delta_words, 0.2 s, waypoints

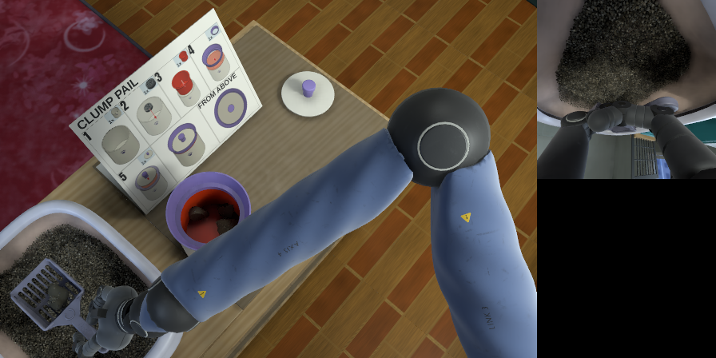R -351 1025 138, -64 77 6, -8 0 -100, 0, tips 0 -3 165, 15 -26 117, -15 32 178. Base. Camera 1173, 0 92 40, 100 0 0

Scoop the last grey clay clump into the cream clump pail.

R right 0 tipaway 0t500506497i500500500m500484495 B500500500
